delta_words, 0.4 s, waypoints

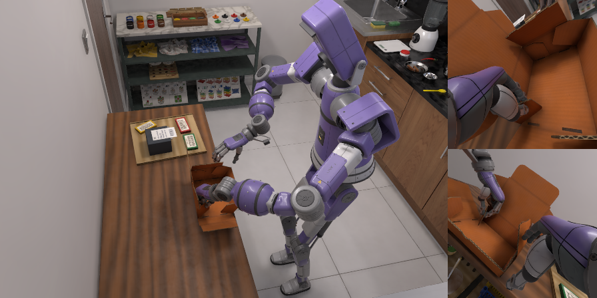R 34 1093 1116, -37 91 -20, -80 -42 -42, 84, tips 15 -3 124, 19 96 125, 4 97 125, -12 98 122. L -48 1137 907, -10 99 -2, 69 5 -73, 0, tips 15 -41 123, 22 -53 125, 6 -52 124, -11 -43 55. Base. Camera 2030, 2 67 74, 100 -2 0

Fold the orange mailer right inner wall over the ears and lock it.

R left 8 down 17 near 21 tipnear 1 cw 3 tipleft 2 open 1t500500500i503501501m500500500r500500500 L right 2 down 10 near 2 tipright 1t505471484i498515493m499515492r501500501 B500500500
